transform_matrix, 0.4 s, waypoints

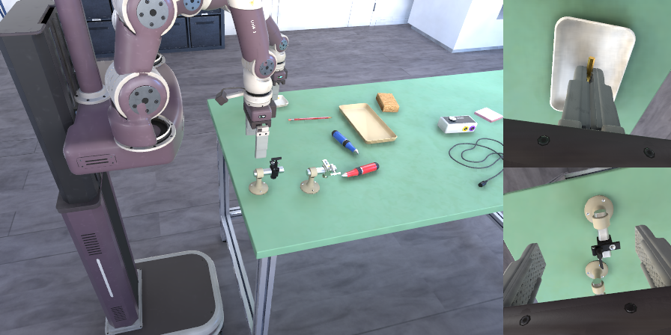R 331 -115 193, 0 0 -100, 0 100 0, 94. L 536 384 35, 0 0 -100, -10 100 0, 4. Base. Camera 117 -881 766, 20 74 -64, 97 -24 3
right matrix: -1.000 0.000 -0.002 0.331 0.000 1.000 -0.002 -0.115 0.002 -0.002 -1.000 0.193; gripper: 0.094
left matrix: -0.995 -0.095 0.002 0.536 -0.095 0.995 -0.002 0.384 -0.002 -0.002 -1.000 0.035; gripper: 0.004
base: 0.000 0.000 0.000

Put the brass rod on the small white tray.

right matrix: -1.000 0.000 -0.001 0.331 0.000 1.000 -0.002 -0.115 0.001 -0.002 -1.000 0.192
left matrix: -0.995 -0.095 0.003 0.539 -0.095 0.995 -0.001 0.385 -0.002 -0.002 -1.000 0.025; gripper: 0.000
